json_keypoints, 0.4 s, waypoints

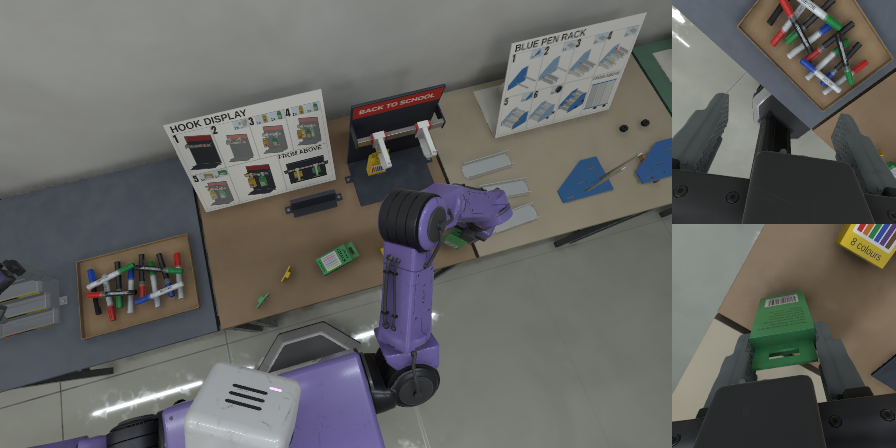R 337 -552 916, 0 0 -100, 70 71 0, 53. L 402 439 1181, 0 0 -100, 57 -82 0, 94. Base. Camera 154 -134 1919, 29 -8 -95, -27 -96 0
{"right": {"points": [336.9, -552.3, 1036.0, 311.3, -577.7, 915.9, 362.4, -526.1, 916.1]}, "left": {"points": [401.8, 439.5, 1300.9, 435.0, 392.7, 1181.1, 369.5, 486.0, 1180.7]}, "base": [0.0, 0.0, 0.000]}

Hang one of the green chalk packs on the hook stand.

{"right": {"points": [340.8, -551.4, 1070.3, 320.6, -575.0, 950.2, 360.6, -526.7, 950.4]}, "left": {"points": [402.2, 439.5, 1300.6, 435.3, 392.6, 1180.8, 369.9, 486.0, 1180.5]}, "base": [0.1, 0.0, 0.000]}
